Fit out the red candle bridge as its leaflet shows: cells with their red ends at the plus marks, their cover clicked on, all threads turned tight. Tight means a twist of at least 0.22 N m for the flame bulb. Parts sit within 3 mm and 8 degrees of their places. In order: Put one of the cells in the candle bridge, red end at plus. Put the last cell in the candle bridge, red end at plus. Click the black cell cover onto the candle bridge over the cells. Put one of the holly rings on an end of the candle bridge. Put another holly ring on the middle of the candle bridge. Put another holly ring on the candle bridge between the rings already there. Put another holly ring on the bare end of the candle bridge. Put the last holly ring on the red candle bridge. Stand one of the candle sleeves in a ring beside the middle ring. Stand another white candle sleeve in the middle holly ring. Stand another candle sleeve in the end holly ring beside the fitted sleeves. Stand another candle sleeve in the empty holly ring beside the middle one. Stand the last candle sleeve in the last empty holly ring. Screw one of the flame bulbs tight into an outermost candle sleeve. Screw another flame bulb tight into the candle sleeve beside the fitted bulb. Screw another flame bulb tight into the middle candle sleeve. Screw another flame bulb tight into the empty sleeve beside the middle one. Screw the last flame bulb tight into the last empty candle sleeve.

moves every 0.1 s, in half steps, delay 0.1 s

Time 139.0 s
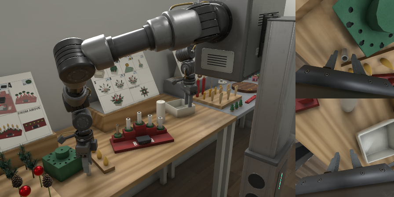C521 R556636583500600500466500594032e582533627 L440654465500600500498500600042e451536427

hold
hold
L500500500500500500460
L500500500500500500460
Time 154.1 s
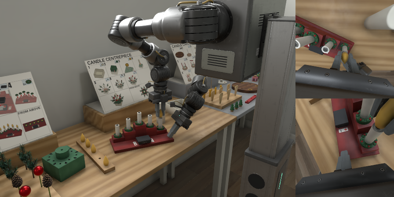C521 R525656530441578479467500594000e583576604 L516634545500600500595500530021e476527518

L500504500500630500500e500500500
L500504500500630500500e500502500
L500504500500630500500e505500505
L500504500500630500500e500502500
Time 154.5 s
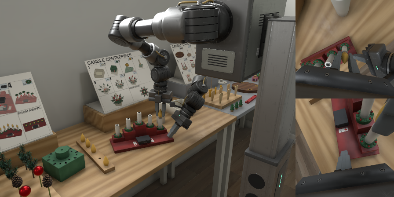C521 R525656530441578479467500594000e583576604 L516634545500600500589500455021e476527518

L500504500500632500500e498504498
R500508500 L500504500500632500500e498504498
L498504500500624500500
L498504500500582500500
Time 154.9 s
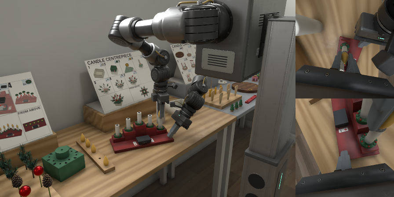C521 R525656530441578480467500594000e583575604 L516634545500600500509500400021e476526518

hold
hold
hold
L498502500500500500510
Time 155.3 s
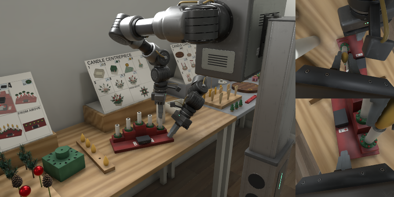C521 R525656530441578479467500594000e583575604 L516634544500600500484500401021e477525519

L498502500500500500508
hold
hold
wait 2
L498502500500492500500
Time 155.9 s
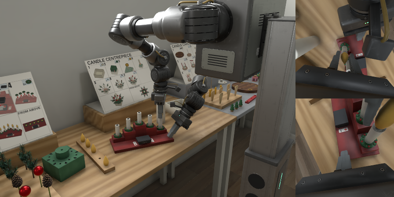C521 R525656530441578479467500594000e583576604 L516635544500600500484500401029e477525519

L500500500500452500500
L500500500500406500500
L500500502500378500500
L498502502500370500500
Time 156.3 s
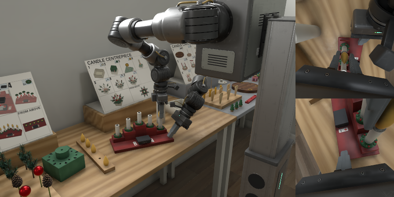C521 R525656530441578479467500594000e583575604 L516635544500600500537500407029e475529517

L498500500500370500500
L500500498500372500500
L500500500500370500500
L500502500500370500500e497524490
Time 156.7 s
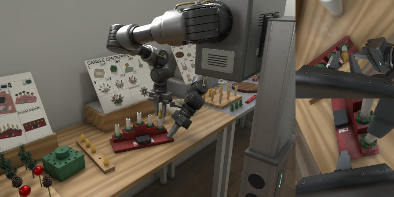C521 R525656530441578479467500594000e583575604 L516635545500600500596500471029e473536513

L498502500500370502500
L498500502500370502500
L500500500500370500500e499508496
L500500500500370500500
